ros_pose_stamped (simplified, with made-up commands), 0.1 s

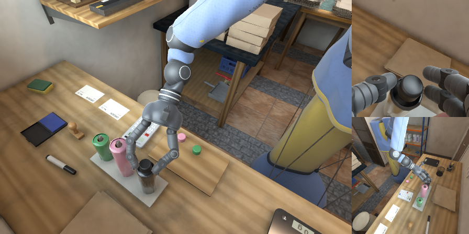R 596 -833 1083, 79 -9 -60, 7 -97 22, 38, tips 0 -31 176, 15 27 177, -15 32 179. Base. Camera 817 -704 1572, -63 -16 -76, -28 96 4
pose: {position: {x: 0.5963, y: -0.8333, z: 1.0828}, orientation: {x: 0.891, y: 0.079, z: 0.438, w: 0.087}}
gripper: {position: 0.0377}
thumb: {thumb_x: 0.0000, thumb_y: -0.0311, thumb_z: 0.1764}
index: {index_x: 0.0152, index_y: 0.0265, index_z: 0.1769}
middle: {middle_x: -0.0152, middle_y: 0.0316, middle_z: 0.1787}
base: {forward: 0.0000, left: 0.0000, turn_left: 0.000}

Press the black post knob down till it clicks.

pose: {position: {x: 0.5962, y: -0.8333, z: 1.0830}, orientation: {x: 0.891, y: 0.079, z: 0.438, w: 0.087}}
gripper: {position: 0.0430}
thumb: {thumb_x: 0.0000, thumb_y: -0.0334, thumb_z: 0.1763}
index: {index_x: 0.0152, index_y: 0.0319, index_z: 0.1779}
middle: {middle_x: -0.0152, middle_y: 0.0333, middle_z: 0.1782}
